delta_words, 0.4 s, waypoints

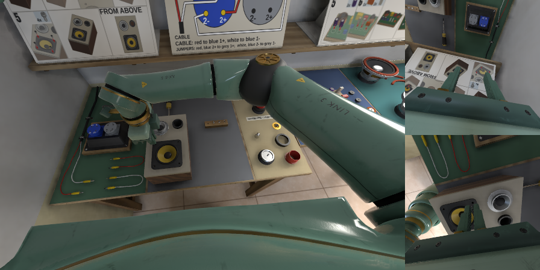R -168 442 245, 1 100 0, -11 0 99, 8. L -464 123 414, 9 97 24, -99 11 -6, 53. Base. Head -5 59. Camera 596, 0 86 51, 100 0 0

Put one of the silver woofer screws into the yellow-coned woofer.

R down 8 tipaway 0 close 7 L right 0 B500500500
